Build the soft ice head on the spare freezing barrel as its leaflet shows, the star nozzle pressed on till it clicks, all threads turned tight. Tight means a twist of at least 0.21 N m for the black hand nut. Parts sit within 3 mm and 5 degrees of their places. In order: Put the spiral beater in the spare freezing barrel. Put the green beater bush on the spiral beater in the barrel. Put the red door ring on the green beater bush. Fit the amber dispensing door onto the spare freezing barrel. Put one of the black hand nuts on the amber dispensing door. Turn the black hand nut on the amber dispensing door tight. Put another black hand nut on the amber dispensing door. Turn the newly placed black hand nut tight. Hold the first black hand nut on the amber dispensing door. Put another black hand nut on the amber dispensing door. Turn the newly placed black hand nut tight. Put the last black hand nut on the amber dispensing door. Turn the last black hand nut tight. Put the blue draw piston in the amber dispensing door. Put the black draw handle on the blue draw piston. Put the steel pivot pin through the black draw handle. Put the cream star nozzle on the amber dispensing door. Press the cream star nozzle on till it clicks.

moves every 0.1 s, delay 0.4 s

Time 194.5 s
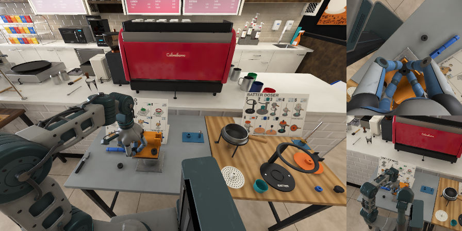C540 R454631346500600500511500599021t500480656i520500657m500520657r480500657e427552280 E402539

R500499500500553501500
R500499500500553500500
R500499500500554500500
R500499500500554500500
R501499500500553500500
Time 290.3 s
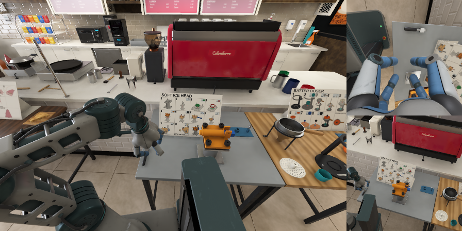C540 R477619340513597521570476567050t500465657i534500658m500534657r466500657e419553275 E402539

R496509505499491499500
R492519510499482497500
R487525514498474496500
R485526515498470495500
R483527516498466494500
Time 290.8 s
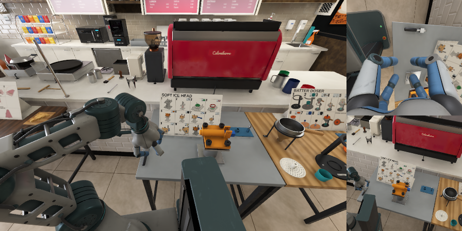C540 R477620341512597521566476571050t500465657i534500658m500534657r466500657e419552275 E402539

R482527515498463493500
R482527514498462493500
R482528514498462493500
R483529515498463493500
R484530514497465494500
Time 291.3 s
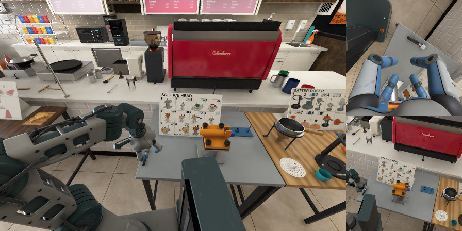C540 R470633348509597523522475594050t500465657i534500658m500534657r466500657e422552276 E402539

R486531513497469495500
R489530512497474496500
R493527509498481498500
R496522507499489499500
R498513504500495500500
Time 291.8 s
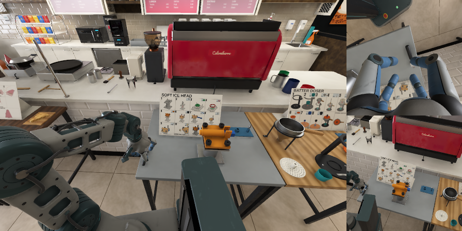C540 R461648355505597523455482587050t500465657i534500658m500534657r466500657e428552283 E402539

R499504501500499500500
hold
hold
R500511506491500501500
R499523512484499502500
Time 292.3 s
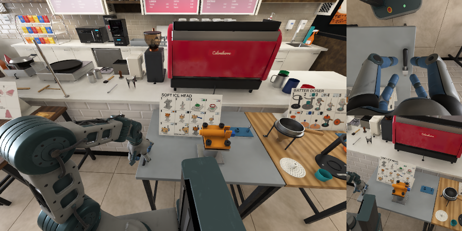C540 R458659359502598521434486574050t500465657i534500658m500534657r466500657e432553293 E402539

R499531513485499501500
R499531507491500501500
R499526501496500500500
R500520501
R500511500
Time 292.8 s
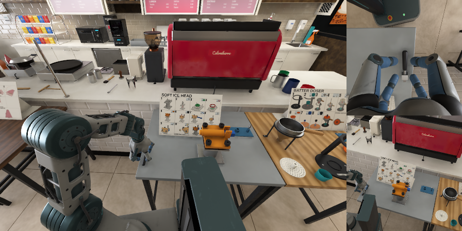C540 R457666362500600506434496575050t500465657i534500658m500534657r466500657e435556302 E402539

hold
hold
Rt500506500i495500500m500495500r505500500
Rt500512500i489500500m500489500r512500500
Ri488500500m500489500
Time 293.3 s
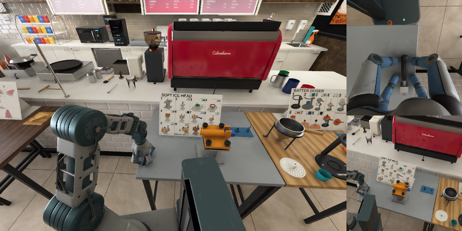C540 R457676363500600500434500575050t500466657i534500657m500534657r466500657e439561314 E402539

Rt500512500i488500500m500489500r512500500
Rt500505500i495500500m500495500r505500500
Rt500503498i495500498m500496498r504500498
Rt500510494i484500492m500484492r515500492
Rt500517490i474500485m500474485r526500485
Rt500519490i471500483m500472483r528500483
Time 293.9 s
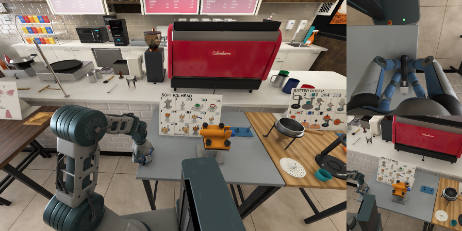C540 R457676363500600500434500575029t500477658i524500658m500525658r476500658e439561314 E402539

Rt500517491m500473484r527500484
hold
Rm500474485
hold
R501499500
R503489499502504498500
R506477499505509496500
R513467499507519492500
R521463501508530489500
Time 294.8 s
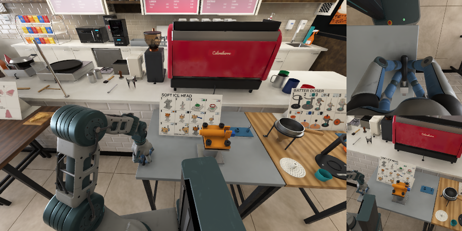C540 R457676363500600500434500575023t500479656i522500657m500522656r479500656e439561314 E402539

R527460505509537489500
R530459508509539489500
R531460510510540489500
R531463511512539490500
R531465510516538491500
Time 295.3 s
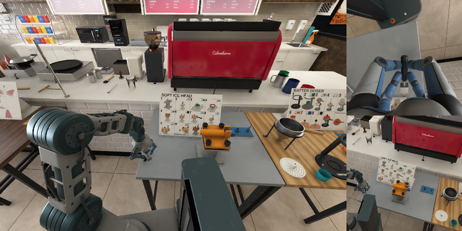C540 R463664363512599508456498590023t500479656i522500657m500522656r479500656e434556304 E402539

R531467509519537491500
R530469508521536491500
R529471508523535491500
R529472507525533492500
R529473507526532493500
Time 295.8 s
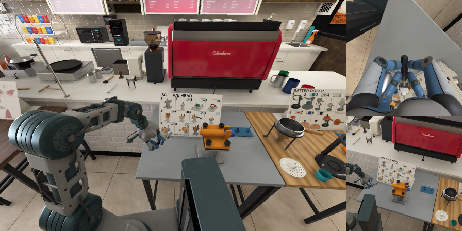C540 R480643368537592511525479595023t500479656i522500657m500522656r479500656e431555300 E402539

R530474506527532493500
R531476505528532494500
R531476504529530494500
R531477504530529494500
R531477504532528494500
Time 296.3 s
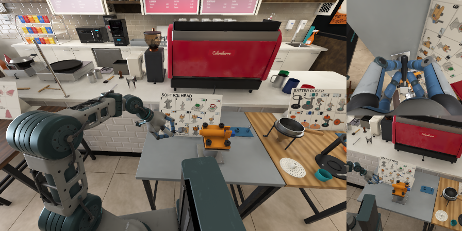C540 R497627372558579518567441545023t500479656i522500657m500522656r479500656e431555301 E402539

R532478503533527493500
R532479502533525493500
R533480501534524493500
R534480501535523493500
R535481500536522493500
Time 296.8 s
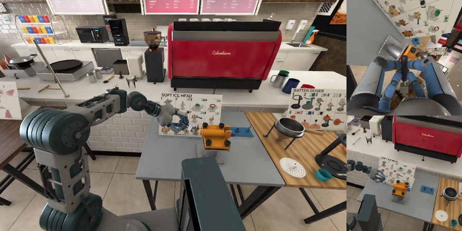C540 R514614374576562519565430469023t500479656i522500657m500522656r479500656e433556305 E402539

R536482500537520492500
R537483499537519491500
R539485498537517490500
R541487498538516489500
R542490497538515489500
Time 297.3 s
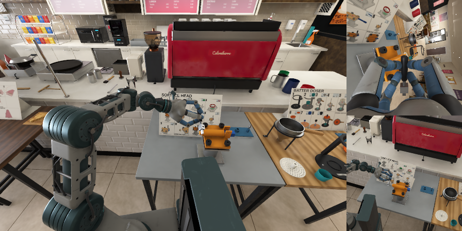C540 R532602375590541514530464412023t500479656i522500657m500522656r479500656e438560312 E402539

R542494498537513488500
R539499498533510488500e524528523
R535504499528507489500e524527521
R525510499521505491500
R516514501514503494500
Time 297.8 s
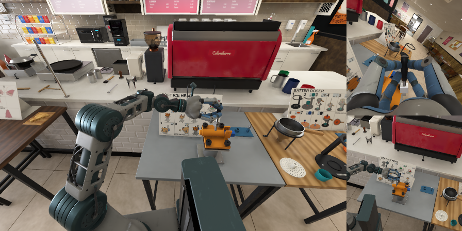C540 R554594373598518504498529404023t500479656i522500657m500522656r479500656e448567324 E402539

R507510502507501497500t500516492i472500483m501474484
R502503500m501474484
Rm501474484
Rm501474485
Rm501474485
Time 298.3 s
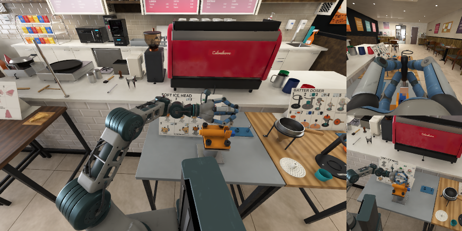C540 R570597373600501495495569428023t500480656i522500657m500522656r479500656e459579334 E402539

Rm501474485
R500502500m501474485
R499505500499501500500m501474485
R499510500m501474485
R499516500m501474485
R500519500m501474485
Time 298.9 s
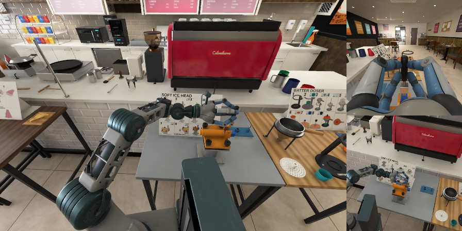C540 R570598373600500495496571429023t500479656i522500656m500521656r479500656e460580335 E402539

R500518500m501474485
R500513500m502474485
Rm502474485
Rm502474485
Rm502474485
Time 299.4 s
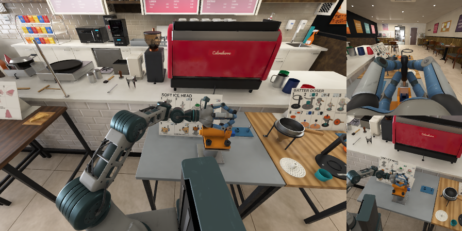C540 R570605373600500494496570429023t500479656i522500656m500521656r479500656e460583336 E402539

Rm502474485
R500502499m502474485
R500506499t500515492m502474485
R500509500m502474485
R500509500m502474485
R500506500m502474485
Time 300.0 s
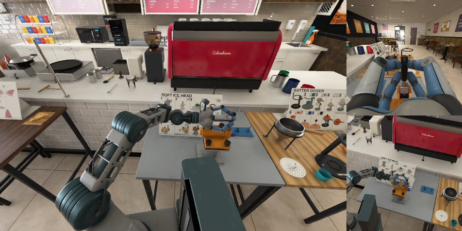C540 R570607373600500494495570429023t500479656i522500656m500521656r479500656e460585337 E402539

R500503500m502474485
Rm502474485
Rm502474485
Rm502474485
Rt500508497i485500493m501486494r514500494
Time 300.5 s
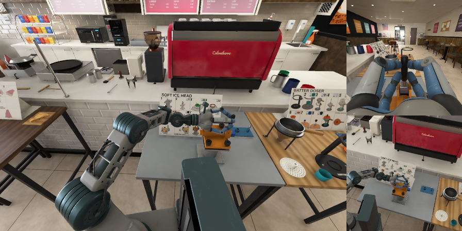C540 R570611373600500494496570429023t500479656i522500656m500521656r479500656e461587338 E402539

Rt500501500i501500500m500501500r501500500
Rt500498500i502500500m500502500r498500500
Rt500496500i504500500m500504500r496500500
Rt500492500i507500500m500508500r491500500
Rt500490500i509500500m500509500r490500500
Ri507500500
Rt500497501i503500501m500503501
Rr499500501
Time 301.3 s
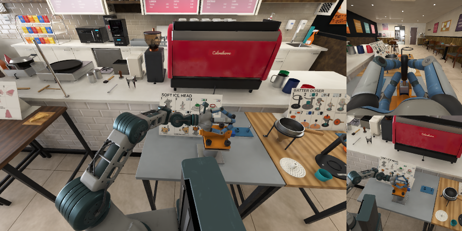C540 R570611373600500494495570429030t500476657i526500657m500525657r476500657e461587338 E402539

hold
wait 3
R485498500
R469493501
R461479500501497501500
R465465498501494504500
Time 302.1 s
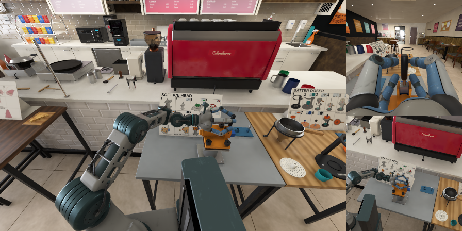C540 R570611373600500494495570429046t500468658i532500658m500532658r467500658e461587338 E402539

R472450494502491507500
R477441493502488509500
R483436494503486512500
R489439497505485515500
R502462506506484519500
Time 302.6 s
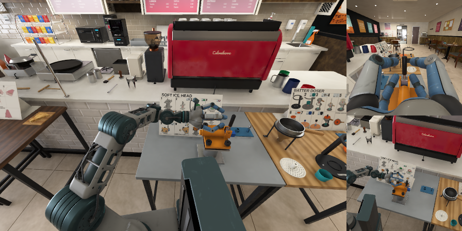C540 R556603373600502498497571429046t500468658i532500658m500532658r467500658e451579331 E402539

R514488513507485520500
R519509514506488516500
R515517511505492511500
R508514506
R504507502
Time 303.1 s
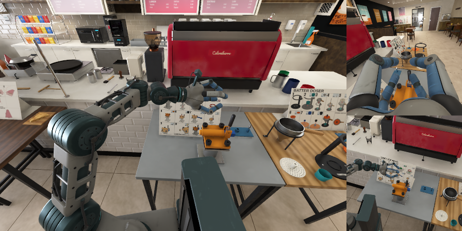C540 R549575373594525524497575434046t500468658i532500658m500532658r467500658e442559307 E402539

hold
hold
hold
B493500500
B480500500
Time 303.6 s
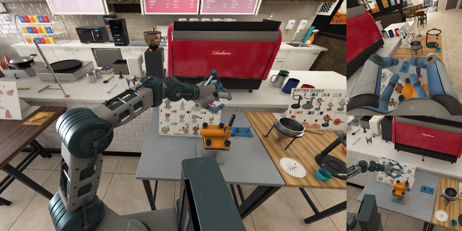C540 R555580377585538537492579439046t500468658i532500658m500532658r467500658e447559306 E402539

B465500500
R504501500500500501500 B454500500
B446500500
R500500500 B442500500
B442500500
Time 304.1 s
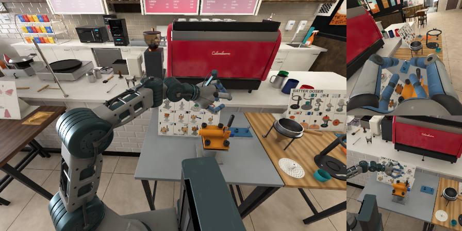C540 R555580377585537537492579439046t500468658i532500658m500532658r467500658e448559306 E402539

B445500500
B452500500
B463500500
B476500500
B490500500
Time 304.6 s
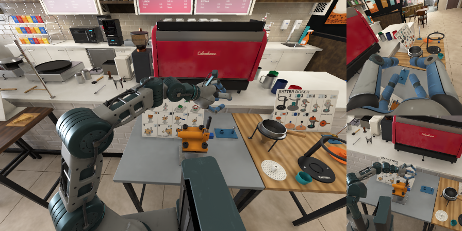C540 R555581377585538537491579439046t500468658i532500658m500532658r467500658e447559305 E402539

hold
hold
hold
hold
Rt500486501m500495501
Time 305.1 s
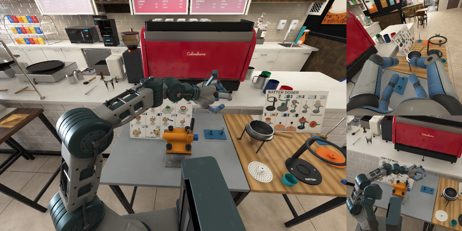C540 R555581377585538537491579439046t500468658i532500658m500532658r467500658e446559305 E402539

Rt500479504m500489496
Rt500479503m500488496
Rt500478502m500489496
Rt500478500m500489495
Rt500480499m500489495
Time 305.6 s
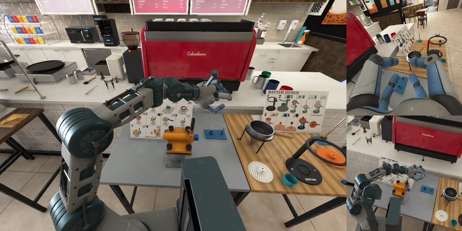C540 R555580377585538537491579439047t500466658i532500658m500532658r467500658e447559306 E402539

Rt500484499m500489495
Rt500487499m500490494
Rt500490499m500490494
Rt500490498m500490493
Rt500490498m500490493
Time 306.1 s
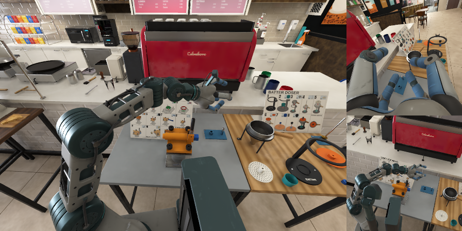C540 R555580377585538537491579439067t500427661i532500658m500513651r467500658e447559306 E402539

Rt500491498m500491493
R501501501m500491493
R507510505502498503500m500491492
R515521510504495507500m500492492
R520534512505494510500m500492492
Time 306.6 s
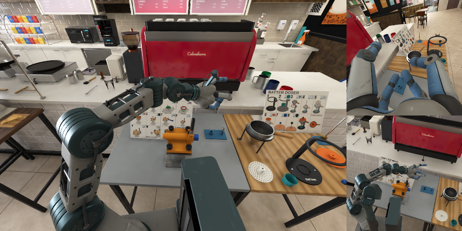C540 R555580377585538537491579439070t500412659i532500658m500500643r467500658e447559306 E402539

R520544513506493511500m500493492
R519551514507492511500m500493491
R518556514508492511500m500493491
R518558514508492510500m500494491
R517558515508492510500m500494491
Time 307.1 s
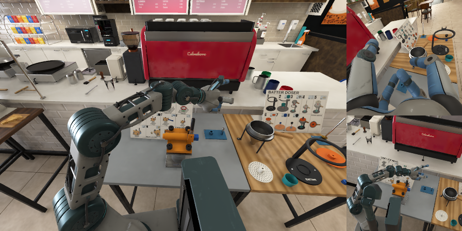C540 R560589381579544543488580442063t500406658i532500658m500488632r467500658e452560308 E402539

R517558516507493509500m500495492
R516558516507493508500m500497493
R515556517507493507500m500498495
R514554516506494506500m500499496
R513548514505495504500m500500496e530534509
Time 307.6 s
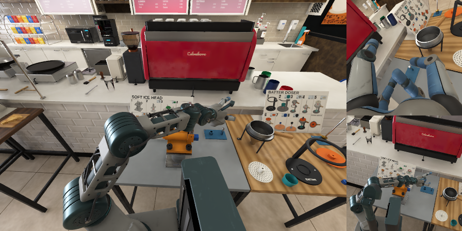C540 R569618389563551559479584450053t500406658i532500658m500479620r467500658e469569312 E402539

R510541513504496503500m500500496
R509532512503497502500m500500496
R509524512m500500496
R505513508501499501500m500500496
R501504503m500500496
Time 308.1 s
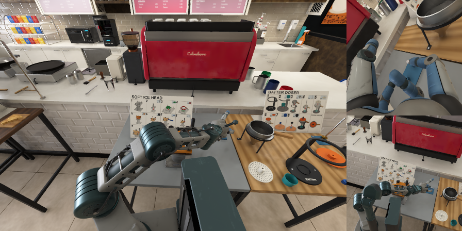C540 R577649398550551570473586457050t500406658i532500658m500475611r467500658e491588319 E402539

Rm500500496
Rm500500496
R501501501m500500496
R507507510m500501497
R513514519m500501497
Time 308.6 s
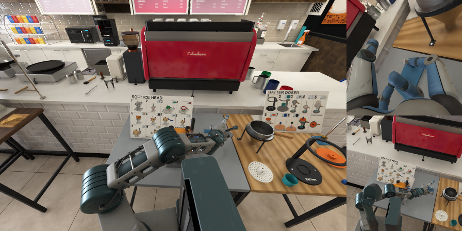C540 R580657403547550573472586458050t500406658i532500658m500476606r467500658e495593322 E402539

R514515522m500501497
R511511517m500500497
R506506509m500500498
hold
hold
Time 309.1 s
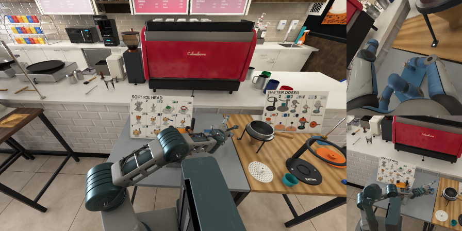C540 R583661408547551572472586458051t500406658i532500658m500476601r467500658e498596325 E402539

hold
Ri496500501r504500501
hold
Ri496500501r504500501
Ri496500501r504500501
Ri496500501r504500501
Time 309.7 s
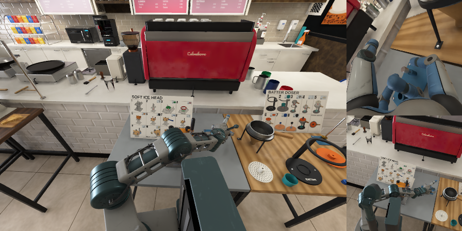C540 R586663411547550573472586458051t500406658i532500658m500476598r467500658e502600329 E402539

Ri496500501r504500501
Ri496500501r504500501
Ri495500501r505500501
hold
Ri495500500r505500500
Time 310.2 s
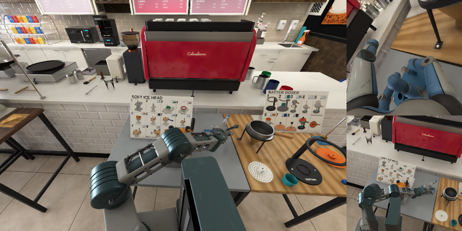C540 R586663411547550573472586458051t500406658i526500660m500476598r473500660e502600329 E402539

Ri493500499r506500499
Ri493500498r507500498
Ri492500498r507500498
Ri493500498r507500498
Ri492500497r507500498
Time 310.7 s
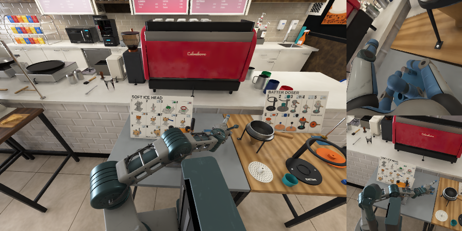C540 R586663411547550573472586458051t500406658i521500661m500476598r479500661e502600329 E402539

Ri490500496
Ri489500495
R500498500
R500486500
R499471500500500499500i489500495
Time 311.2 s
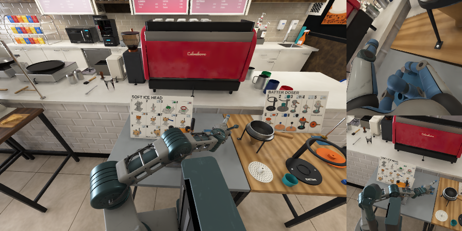C540 R586663411547550573472586458051t500406658i515500660m500476598r484500660e502600329 E402539

R492457498497497496500
R484451496494492492500
R472448496490485486500e477473487
R464449497486480481500
R456452501484475477500
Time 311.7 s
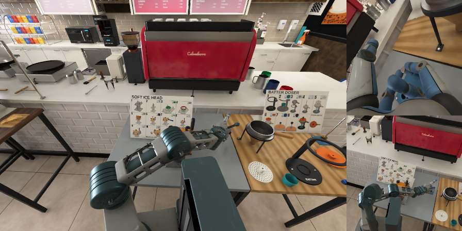C540 R586657411547550573473587458051t500406658i514500659m500476598r483500661e500597328 E402539

R454455503484473475500
R454460506484471474500
R453464508485470473500
R453469509486469473500
R453473510487468473500
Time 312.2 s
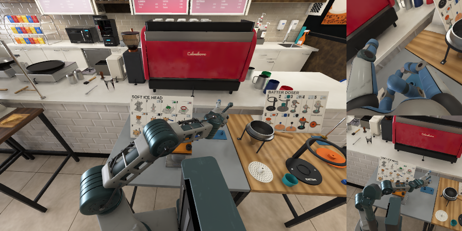C540 R568629410539552576518576438051t500406658i513500659m500476598r482500661e485579321 E402539

R454476511489468472500e488497498
R454479512490468472500
R454482511491467472500
R455485512493467473500
R456487512494467473500
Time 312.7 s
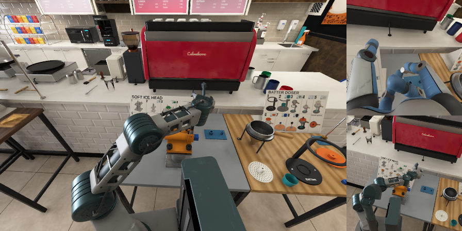C540 R545613414525556579575540447051t500406658i513500659m500476598r482500661e476573318 E402539

R455489512495467472500
R455491512497467472500
R455493512498467473500
R454495511499467474500e497507510
R454498511500467474500
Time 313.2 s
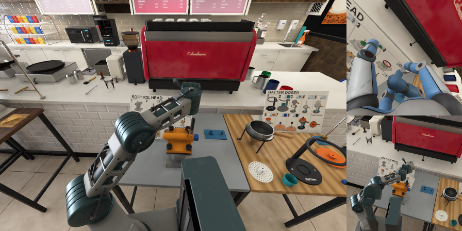C540 R518603421506561579598482506051t500406658i513500659m500476598r482500661e470572319 E402539

R455500511502466474500
R454501512503466474500
R455503511504467475500
R455504511505468477500
R460505509505471479500
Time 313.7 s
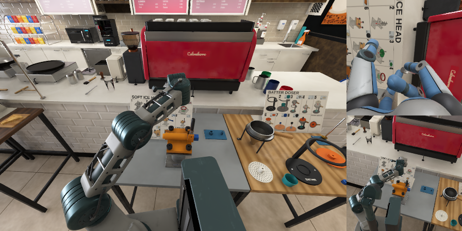C540 R496601427491563577564445553051t500406658i513500659m500476598r482500661e468575323 E402539

R466506508505474482500
R471505507504478486500e499510515
R476505506504482489500
R486504504502489493500
R495501501
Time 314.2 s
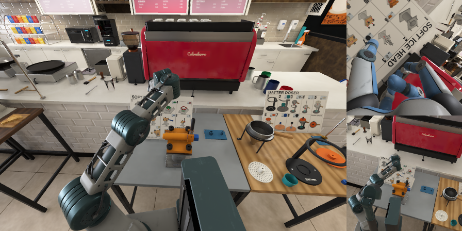C540 R472603432476566571496426567051t500406658i513500659m500476598r482500661e464579330 E402539

hold
hold
hold
B505500500
B514500500
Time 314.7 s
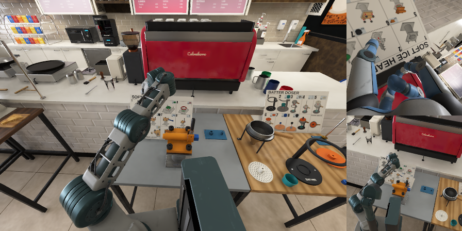C540 R462605435469567567465426558051t500406658i513500659m500476598r482500661e464582335 E402539

B525500500
B535500500
B544500500
B552500500
B558500500
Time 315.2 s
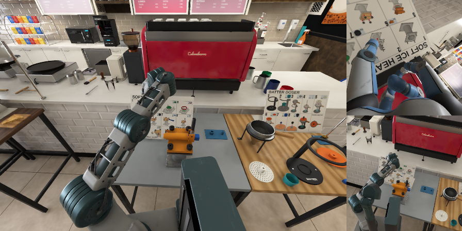C540 R462605435469567567466426558051t500406658i513500659m500476598r482500661e463582335 E402539

B563500499
B566500499
B566500499
B565500500
B562500500
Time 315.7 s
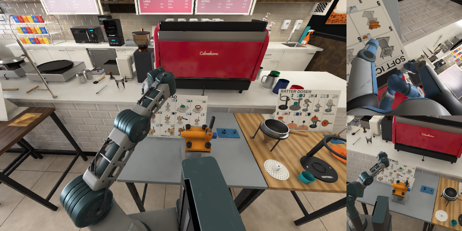C540 R462605435469567567466426558051t500406658i513500659m500476598r482500661e464582335 E402539

B557500500
B551500500
B543500499
B533500499
B523500500
